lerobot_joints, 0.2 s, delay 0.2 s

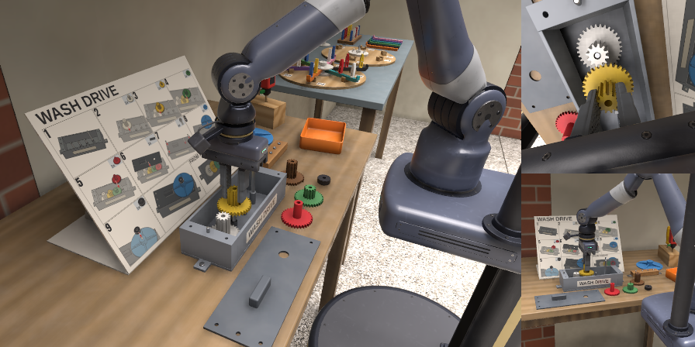R joints -40 42 82 0 56 -50, 431 313 85, 0 0 -100, 100 0 0, 22. Torso joints 496. Base. Camera 154 855 493, 33 -79 -51, -91 -41 4
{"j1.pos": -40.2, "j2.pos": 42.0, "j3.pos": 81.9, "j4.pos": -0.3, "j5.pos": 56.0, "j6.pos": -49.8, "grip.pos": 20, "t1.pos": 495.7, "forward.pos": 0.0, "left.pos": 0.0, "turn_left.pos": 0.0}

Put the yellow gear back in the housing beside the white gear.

{"j1.pos": -40.2, "j2.pos": 42.5, "j3.pos": 82.1, "j4.pos": -0.3, "j5.pos": 55.3, "j6.pos": -49.8, "grip.pos": 0, "t1.pos": 495.6, "forward.pos": 0.0, "left.pos": 0.0, "turn_left.pos": 0.0}
